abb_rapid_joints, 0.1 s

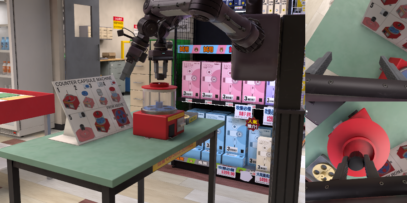R joints 125 6 -113 92 -70 34 -140, 464 20 281, 0 0 -100, 71 70 0, 33. L joints 129 62 -118 111 -77 -1 -32, 533 310 303, 41 7 -91, 17 -98 1, 106. Torso joints 719. Base. Camera 66 1577 420, 27 -95 -16, -96 -27 1
T_ROB_R: MoveAbsJ [124.8,6.1,-113.3,91.7,-69.8,34.0,-140.0], vmax, fine, tool0;
T_ROB_R: g_MoveTo 32.8;
T_ROB_L: MoveAbsJ [129.4,61.5,-117.6,111.4,-76.8,-1.5,-32.4], vmax, fine, tool0;
T_ROB_L: g_MoveTo 105.7;
Set_torso [718.9];
Set_base [0.0,0.0,0.0];

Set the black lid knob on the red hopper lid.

T_ROB_R: MoveAbsJ [124.1,4.7,-113.8,90.2,-69.2,33.5,-140.5], vmax, fine, tool0;
T_ROB_R: g_MoveTo 24.9;
T_ROB_L: MoveAbsJ [129.3,61.5,-117.6,111.4,-76.8,-1.6,-32.5], vmax, fine, tool0;
Set_base [0.0,0.1,0.0];
